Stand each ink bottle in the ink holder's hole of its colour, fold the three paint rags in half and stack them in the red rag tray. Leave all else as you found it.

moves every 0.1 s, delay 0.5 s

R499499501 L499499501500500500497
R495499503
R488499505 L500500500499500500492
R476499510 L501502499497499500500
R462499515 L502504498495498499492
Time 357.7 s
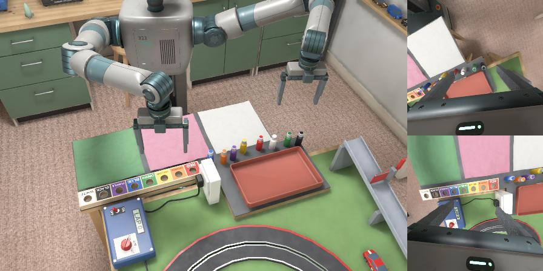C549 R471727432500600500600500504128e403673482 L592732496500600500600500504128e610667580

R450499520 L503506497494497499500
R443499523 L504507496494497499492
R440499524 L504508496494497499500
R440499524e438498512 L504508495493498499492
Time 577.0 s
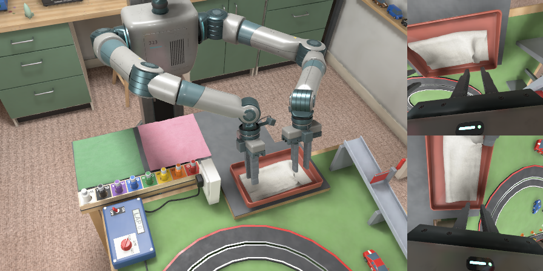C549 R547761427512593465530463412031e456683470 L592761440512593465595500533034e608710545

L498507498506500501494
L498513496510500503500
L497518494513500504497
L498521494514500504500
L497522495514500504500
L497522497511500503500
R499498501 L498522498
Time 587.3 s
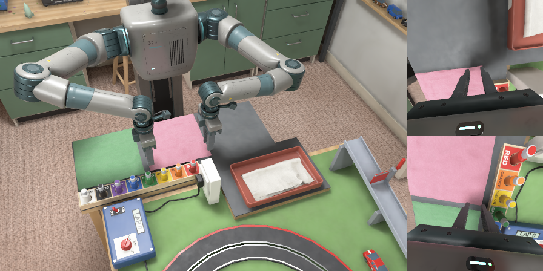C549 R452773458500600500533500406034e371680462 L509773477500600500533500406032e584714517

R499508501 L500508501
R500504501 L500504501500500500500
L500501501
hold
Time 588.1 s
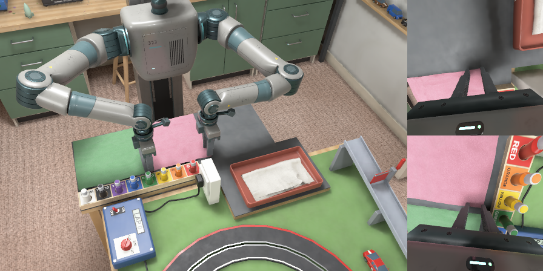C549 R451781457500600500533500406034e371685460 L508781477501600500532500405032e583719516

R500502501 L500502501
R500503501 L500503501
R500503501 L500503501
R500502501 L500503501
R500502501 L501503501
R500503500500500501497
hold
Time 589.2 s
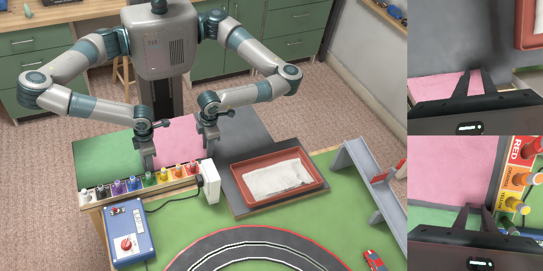C549 R451783457500600500533500406034e372686460 L508782477501600500532500405032e583719516

hold
hold
R500502500500500500494 L500503501501500500493
hold
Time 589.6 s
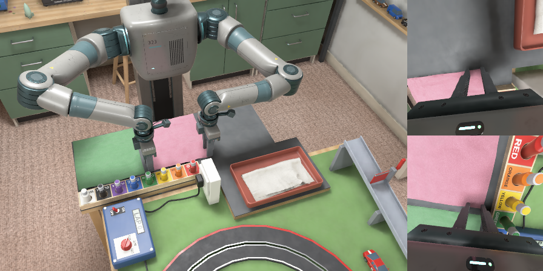C549 R451783457500600500533500406032e372686460 L508782477500600500532500405032e583719516

L500502501
R500501501 L500502501500500500500
R500501501500500500492 L500502501500500500493
hold
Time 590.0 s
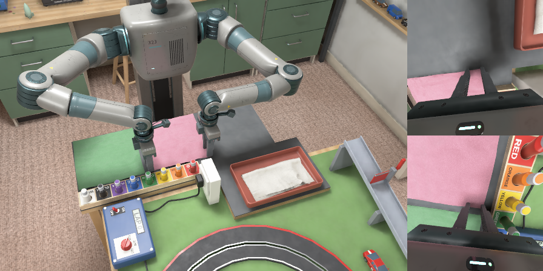C549 R451783457500600500533500406027e372686460 L508782477500600500532500405026e583719516

R500502501
hold
R500501501499500501493 L500502502500500500493
hold
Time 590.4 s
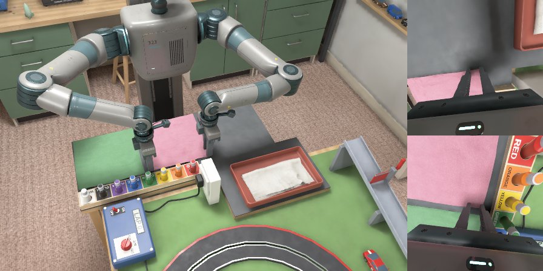C549 R452783457500600500533500406019e372686460 L508782477500600500533500405020e583719516

L500503502
R500502501500500500500
R500502501500500500495 L500502502501500500495
hold
L501503501
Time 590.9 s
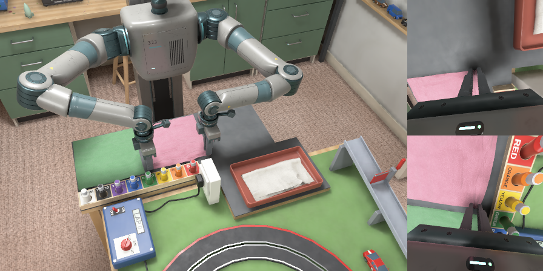C549 R452783457500600500533500406013e372686460 L508782477500600500533500405013e583719517

hold
R499502501500500500495 L501502501500500500495
hold
hold
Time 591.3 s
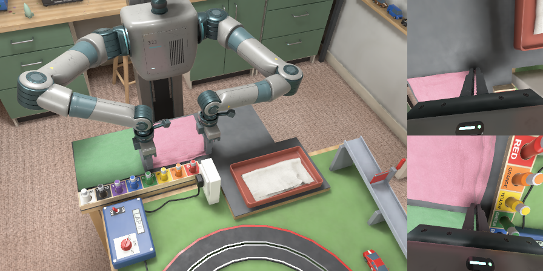C549 R452783457500600500533500406006e372686460 L508782477500600500533500405007e583720516

L500503501
hold
hold
R500501501 L501502501
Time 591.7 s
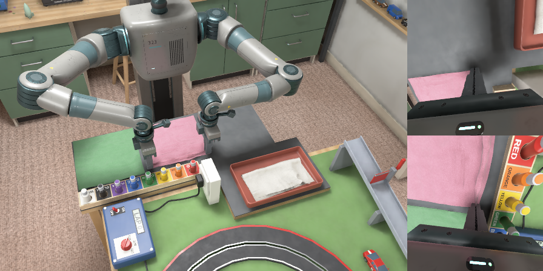C549 R452783457500600500533500406002e372686460 L508782477500600500533500405002e583720517

hold
R500500501 L501501501
hold
R500499501
L500500501
R500498501 L500499501
R500497501 L500498501
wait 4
R500497501 L500497501
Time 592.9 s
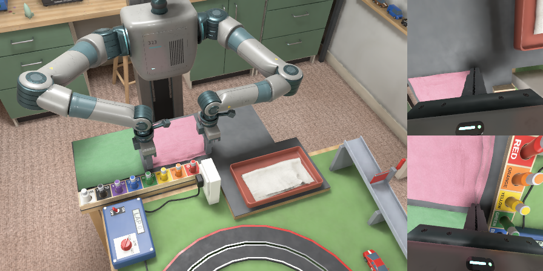C549 R452782457500600500533500406002e372686460 L508782477500600500533500405002e583719516

R500495501 L500495501
R500490501499500500500 L500490502499500499500
R500486501 L500486502498500499500
R500480502498501499500 L500480502
R500475502497501499500 L500475502497500499500
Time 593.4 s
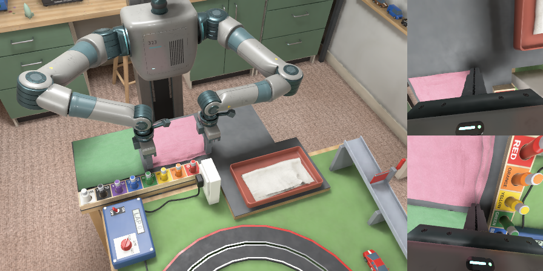C549 R452782457500600500533500406002e372686460 L508782477500600500533500405002e583719516

R500468503496501499500 L500469503497500499500
R500463504496500499500e495478509 L499464504496500499500
R501459505495500498500 L499459505495500499500
R501456505494500498500 L500456506494500498500
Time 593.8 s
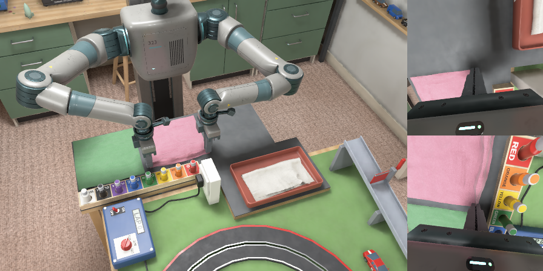C549 R451779457500600499533499406002e371684461 L508779477501600499533499405002e583717516

R500455506494500498500 L500454506494500498500
R500454506494500498500 L500454506494500498500
R500454506494500498500 L500454506495500498500e499463504
R500454507494500498500 L500454506494500498500e499452508
